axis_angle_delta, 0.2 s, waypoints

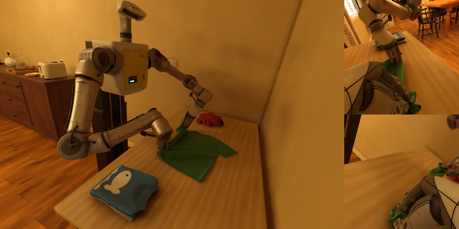R 389 -139 788, -5 2 -100, -26 97 3, 2, tips 18 46 132, 24 64 135, 7 65 135, -11 60 132. L 413 124 856, -36 0 -93, -5 100 2, 0, tips 19 -50 131, 27 -62 136, 5 -58 134, -12 -54 131. Base. Camera 716 -770 1313, -37 84 -39, 90 43 8

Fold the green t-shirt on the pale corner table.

right position: 0.3 -0.4 1.0; rotation: -0.16 0.79 -0.60 3.2; gripper: 0.0; thumb: 0.2 2.0 -0.9; index: -0.2 -1.4 -0.6; middle: -0.1 -0.9 -0.4; ring: 0.0 0.0 0.0
left position: 0.5 -0.2 0.0; rotation: -0.17 0.89 -0.42 1.1; thumb: 0.4 -3.3 -2.1; index: -0.6 2.6 -1.2; middle: 0.0 0.9 -0.5
base: 0.0 0.0 0.0
